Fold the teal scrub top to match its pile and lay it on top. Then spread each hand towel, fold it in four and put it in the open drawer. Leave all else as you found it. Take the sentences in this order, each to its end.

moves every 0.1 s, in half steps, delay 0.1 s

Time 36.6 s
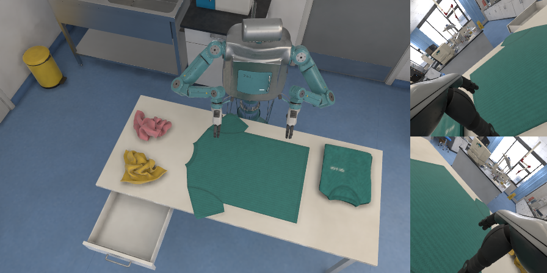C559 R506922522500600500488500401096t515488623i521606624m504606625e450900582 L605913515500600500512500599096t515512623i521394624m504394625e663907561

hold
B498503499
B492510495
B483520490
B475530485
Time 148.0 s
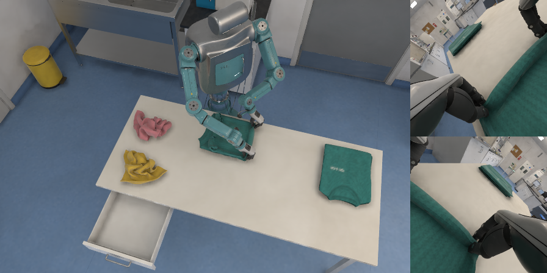C559 R549958494491600503595509471003t516533626i521552626m503550626e471888534 L565958548492600503408491537002t515467625i522450625m505450627e595907610

R500478500499500494500 L502478501499500494500
R502474500497500495500 L502474500499500494500
R503472497496500493500 L502472500496500493500
R506468499498502492500 L503468497496500493500
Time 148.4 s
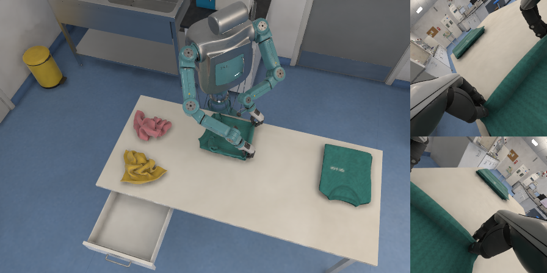C559 R549953494496600501596504471003t516533626i521552626m503550626e467887533 L566952548496600501407496537002t515467625i522450626m505450627e596906609

R504464499498502492500e482484492 L506466499498500492500e507482488
R503460497498502492500e482480492 L508462498498502492500e514470482
R505458497498502492500 L509460496496504493500e525452474
R507454496498502492500 L511454495496502493500e530436469
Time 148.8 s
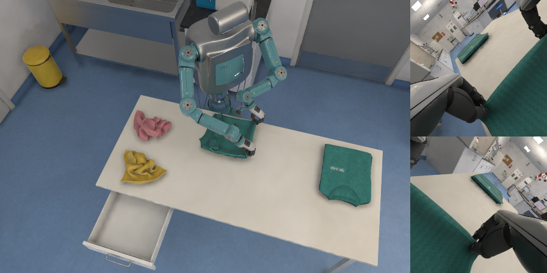C559 R551945494501600499595499470003t516533626i521552626m503550626e464884532 L567945548501600499408502539002t515467625i522450626m505450627e599900605

R509452496498502492500 L513450495498502492500e527428467
R509448496498504490500 L517446494498502492500e524428472
R509444496498504490500 L517446494498502492500e521430477
R508458498 L511460495e513450485
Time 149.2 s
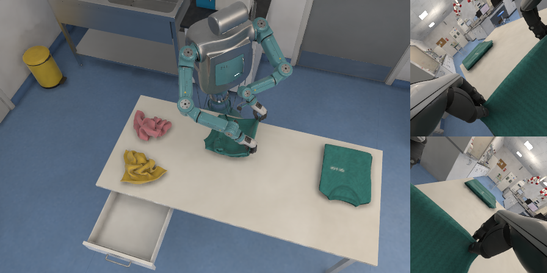C559 R553934493508600498594492468003t516534626i521552626m503551627e461880531 L571934546507600497409508540002t515467625i522450626m505450627e604885599

R504482499500500498500 L505482497
hold
hold
L500500500500500498500
hold
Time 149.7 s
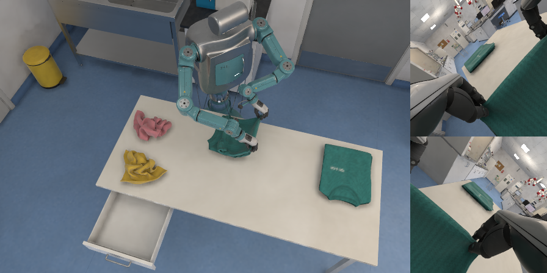C559 R553931493508600497594491468003t516534626i521552626m503551627e461879530 L571932546508600497409508540002t515467625i522450626m505450627e605882598

hold
hold
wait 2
R509480496497504497500 L513480495497504497500e514468497
R521460491496506493500 L527460492496508493500e525438494
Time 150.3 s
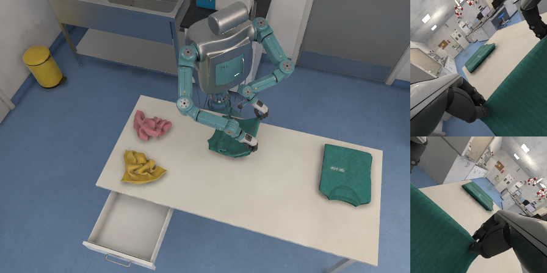C559 R554930492509600497594490467003t516534626i521552626m503551627e461879530 L572930545509599496409510541002t515467625i522450626m505450627e605880598

R524450490496508491500 L537448490496508491500e528422496
R522452491496508491500 L537452490496508491500e524422498
R522450491495508489500 L532452488494508491500e519422502
R521452493495508489500 L532452488496508491500e518430506
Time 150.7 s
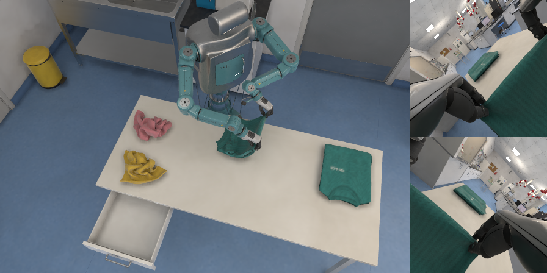C559 R559921490515599493592484463003t516534625i521552626m503551627e462877529 L579921543515599492412517545002t515466625i522450626m505450627e609868597

R519452494496508491500 L532450488496508491500e514436507
R518454496496508491500 L532452488496508491500e515442511
R516454496496508491500 L532454487496508491500e513450513
R514452497495508489500 L530454487496506491500
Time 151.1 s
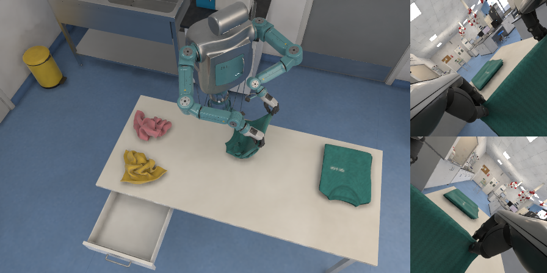C559 R563910489522597489587476458003t515534625i521552626m503551627e463873529 L587910540521597487417525550002t516466625i522449626m505450627e613852600

R510454498495508489500 L528454489494506491500
R508456498496510491500 L528454487494508491500
R506454499494512491500 L528454487494512491500
R504454501493512489500 L530454487492514492500
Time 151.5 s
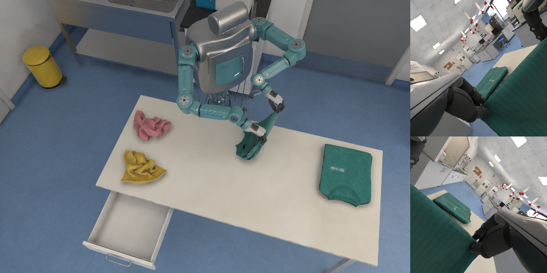C559 R565900488528595484582468453003t515534625i521552626m503551627e463871528 L593900537526595482422532554002t516466625i522449626m505449627e617846603

R505456503491514490500 L530456487491514490500
R505456503491514490500t505540481 L528456487491514490500e520470526
R503456503491514490500m503484491 L530456487490514490500
R500456502491514490500 L530456487490514490500i496525487
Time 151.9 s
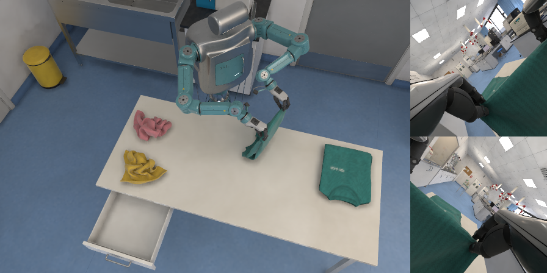C559 R566891489533591475575459447003t515534625i521553626m502552627e462871528 L599891534531591473430541559002t516466625i522449626m505449627e621841609

R503456503491514490500i497475487 L527456485491514490500
R503458505493514489500e504490499 L525456486491514490500
R503458505493516489500 L524458486492514492500e521492528
R501458504491516490500 L522458489492514492500
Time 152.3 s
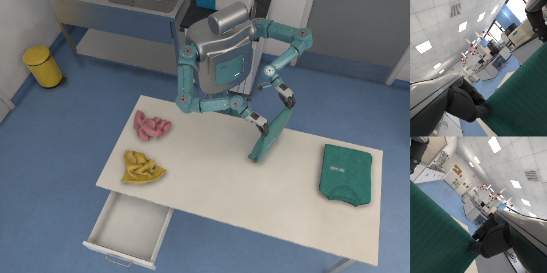C559 R567881489536587467565451442003t515535625i522552626m503552628e463869528 L605881531534587464440549563002t517465625i522448626m505449627e625838614

R501462506491514490500 L520462489490514490500
R501460506491514490500 L516460488490514490500
R501462506492514492500 L512462491492514492500
R500462508492512494500 L512460491492514494500
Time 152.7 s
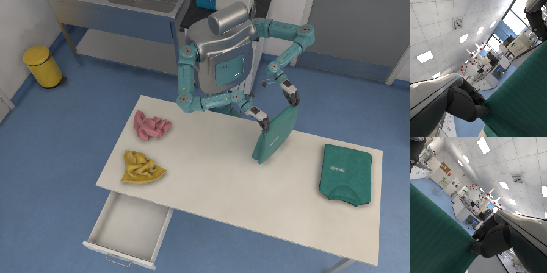C559 R567873490538582458555443439003t514535625i522552626m503552628e465869528 L608873528535582455450557565001t517465625i522448626m505449627e629836620

R498462509493512496500 L512462491491512496500
R496462509493512496500 L510464491491512496500
R496464509490512494500 L510464491491512496500e509490522
R494466512490512494500 L508464492490512494500
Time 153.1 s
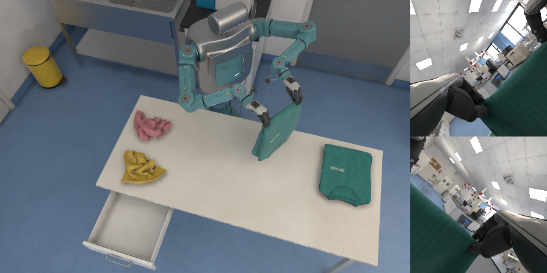C559 R567865492538578450548438438003t514535625i522552626m503552628e467867528 L611865526533578447458562566001t517465625i522448626m505449627e631835624

R493466512492512494500 L508464492490512494500
R493464512492512494500e506482499 L506464492491512496500
R493466512493512496500e510482500 L507466494491512496500
R491466514491512496500e510486500 L505468495493512496500
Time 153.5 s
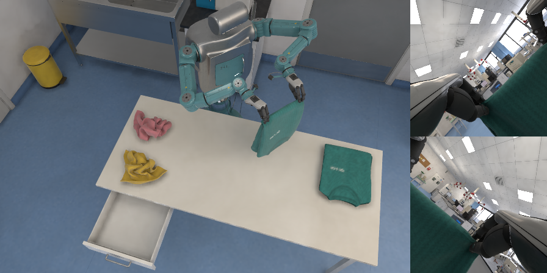C559 R565858494536574443540432438003t514535625i522552626m503553628e469865528 L612857524531573440466568565001t517465625i522448626m505449627e633834628

R491468514492512494500 L503468495492512494500
R491472512493512496500 L503470493493512496500
R494482508495508497500 L501482496493508497500
Rt506539481
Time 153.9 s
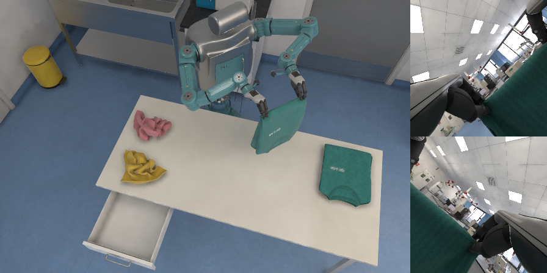C559 R563852496534570437533428439002t514535625i522552626m503553628e471863528 L613852523528570434473572564001t518465625i522448626m505449627e634834631

L500500500
R500500500
hold
hold
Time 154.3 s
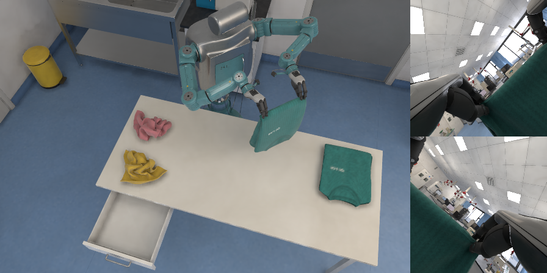C559 R563852496534569437533428439002t514535625i522552626m503553628e471863528 L613852523528569434473572564001t518465625i522448626m505449627e634834631

hold
hold
hold
hold
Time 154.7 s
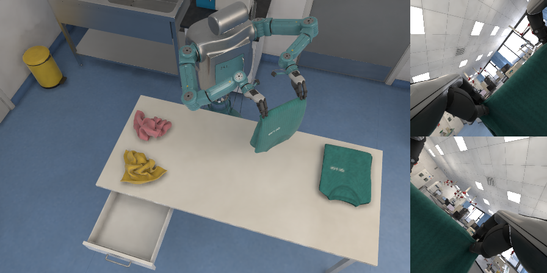C559 R563852496534570437533428439002t514535625i522552626m503553628e471863528 L613852523528569434473572564001t518465625i522448626m505449627e634834631

hold
hold
hold
hold
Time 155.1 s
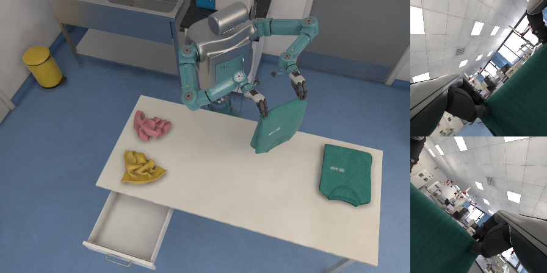C559 R563852496534570437533428439002t514535625i522552626m503553628e471863528 L613852523528569434473572564001t518465625i522448626m505449627e634834631

hold
hold
hold
hold
